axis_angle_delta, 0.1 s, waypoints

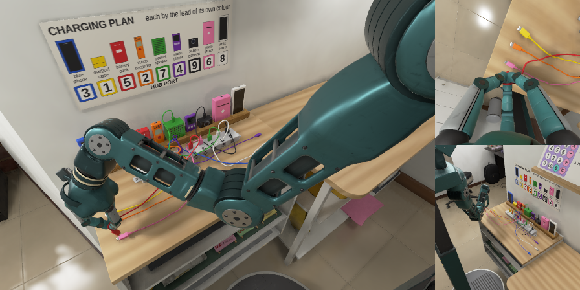R 386 333 87, 0 -2 -100, -7 -100 2, 0, tips 0 -7 155, 5 3 155, -7 4 154. Base. Camera 10 283 592, 61 -42 -67, -55 -83 1

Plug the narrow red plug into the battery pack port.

position: -3.0 -0.1 -1.9; rotation: 0.14 0.03 -0.99 5.8; gripper: 0.4; thumb: 0.0 1.5 -0.7; index: -1.6 -0.9 -1.1; middle: 1.5 -0.9 -0.9
base: 0.0 0.0 0.0
